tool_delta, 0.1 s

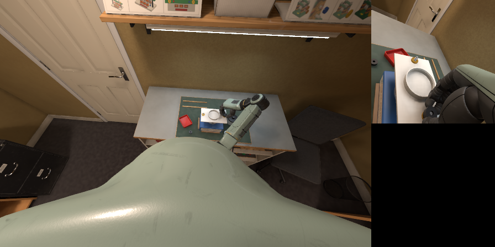R 281 738 471, 1 100 1, -71 0 71, 16, tips 20 39 148, 30 75 150, 8 73 149, -14 51 68. Camera 915, 0 88 48, 100 0 0

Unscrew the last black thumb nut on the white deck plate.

R499501499500501479501t500499500i500501500m500501500r500500500
